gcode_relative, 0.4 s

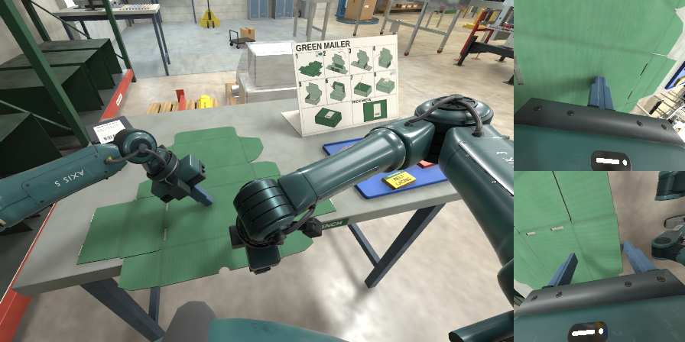R 350 -73 822, 33 -1 -94, -94 0 -33, 85. L 498 11 817, -1 -51 -86, -1 -86 51, 0. Base. Camera 110 -20 1241, 73 -18 -66, -24 -97 0

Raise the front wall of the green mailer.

T1 G91 G1 X5.8 Y0.4 Z-14.2 A-0.1 B-3.5 C0.0 S85.3
T2 G91 G1 X-0.5 Y-0.8 Z-1.5 A0.0 B0.0 C0.0 S0.5
